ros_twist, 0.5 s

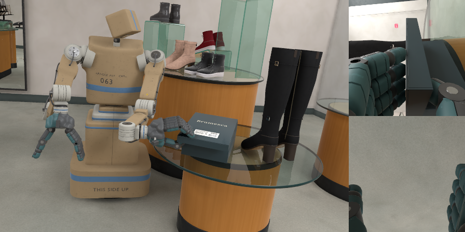R 639 -235 -17, 20 0 -98, 0 100 0, 156, tips 0 -96 181, 43 93 184, 14 93 184, -14 93 184, -43 93 184. L 724 313 118, 12 99 3, -6 3 -100, 0, tips 0 12 178, 43 -11 182, 14 -11 182, -14 -11 182, -43 -11 182. Camera 1951 -28 548, -94 21 -27, 19 98 9

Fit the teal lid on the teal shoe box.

right_twist: {linear: {x: 0.000, y: 0.000, z: 0.000}, angular: {x: 0.00, y: 0.00, z: 0.00}}
right_gripper: {position: 0.156}
right_thumb: {thumb_x: 0.000, thumb_y: 0.000, thumb_z: 0.000}
right_index: {index_x: 0.000, index_y: 0.000, index_z: 0.000}
right_middle: {middle_x: 0.000, middle_y: 0.000, middle_z: 0.000}
right_ring: {ring_x: 0.000, ring_y: 0.000, ring_z: 0.000}
right_little: {little_x: 0.000, little_y: 0.000, little_z: 0.000}
left_twist: {linear: {x: -0.002, y: 0.001, z: -0.017}, angular: {x: -0.02, y: 0.06, z: -0.01}}
left_gripper: {position: 0.000}
left_thumb: {thumb_x: 0.000, thumb_y: 0.013, thumb_z: 0.006}
left_index: {index_x: 0.000, index_y: -0.008, index_z: 0.003}
left_middle: {middle_x: 0.000, middle_y: -0.008, middle_z: 0.003}
left_ring: {ring_x: 0.000, ring_y: -0.008, ring_z: 0.003}
left_little: {little_x: 0.000, little_y: -0.008, little_z: 0.003}
